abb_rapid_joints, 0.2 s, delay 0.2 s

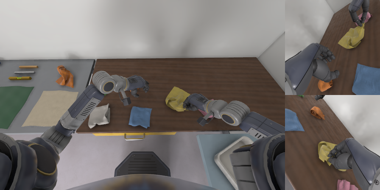R joints 95 75 -122 120 51 -28 13, 384 -245 898, 11 6 -99, 88 46 13, 0, tips 15 47 123, 23 58 127, 5 44 122, -13 47 122, -28 49 109. L joints 43 36 -74 108 47 -66 -11, 446 5 952, 11 -17 -98, -54 82 -20, 36, tips 15 -22 124, 21 -72 125, 4 -72 125, -12 -73 122, -28 -74 109. Torso joints 622. Base. Head 0 57. Camera 102 -1 1470, 54 0 -84, 0 -100 0
T_ROB_R: MoveAbsJ [94.8,74.7,-121.8,119.8,50.5,-28.1,12.7], vmax, fine, tool0;
T_ROB_R: g_MoveTo 0.0;
T_ROB_R: Set_thumb [15.4,47.2,122.9];
T_ROB_R: Set_index [22.6,58.1,126.8];
T_ROB_R: Set_middle [4.8,44.4,122.0];
T_ROB_R: Set_ring [-12.8,47.3,121.5];
T_ROB_R: Set_little [-27.7,48.8,109.1];
T_ROB_L: MoveAbsJ [42.7,35.7,-73.8,108.2,47.1,-66.1,-11.2], vmax, fine, tool0;
T_ROB_L: g_MoveTo 35.6;
T_ROB_L: Set_thumb [14.5,-21.6,124.2];
T_ROB_L: Set_index [20.7,-72.3,125.4];
T_ROB_L: Set_middle [4.3,-72.3,125.2];
T_ROB_L: Set_ring [-12.4,-72.5,121.8];
T_ROB_L: Set_little [-27.9,-74.5,109.2];
Set_torso [622.1];
Set_base [0.0,0.0,0.0];
Set_head [-0.1,57.4];

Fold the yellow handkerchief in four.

T_ROB_R: MoveAbsJ [90.0,90.6,-123.6,116.7,79.8,-14.4,-6.9], vmax, fine, tool0;
T_ROB_R: Set_thumb [20.5,81.0,101.4];
T_ROB_R: Set_index [19.1,32.2,114.9];
T_ROB_R: Set_middle [5.0,40.3,119.6];
T_ROB_R: Set_ring [-12.6,47.2,121.9];
T_ROB_R: Set_little [-27.7,49.2,109.0];
T_ROB_L: MoveAbsJ [42.7,35.6,-73.8,108.2,47.0,-66.1,-11.2], vmax, fine, tool0;
T_ROB_L: Set_thumb [14.7,-21.6,124.2];
T_ROB_L: Set_index [20.6,-72.3,125.4];
T_ROB_L: Set_ring [-12.4,-72.6,121.8];
T_ROB_L: Set_little [-27.8,-74.7,109.2];
Set_base [0.1,0.1,0.0];
